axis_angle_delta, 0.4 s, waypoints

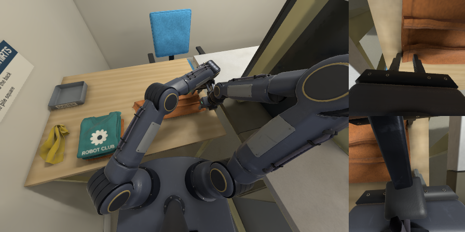R 440 -220 17, 31 13 -94, 17 -98 -7, 38. L 567 -194 16, 28 12 -95, -17 98 7, 33. Base. Head -5 58. Camera 41 -8 585, 53 -4 -85, -9 -100 0

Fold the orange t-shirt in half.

right position: -0.1 0.6 -0.1; rotation: -0.80 0.57 -0.21 0.1; gripper: 2.0
left position: -0.1 0.5 -0.3; rotation: -0.44 0.89 0.12 0.3; gripper: 1.3
base: 0.0 0.0 0.0
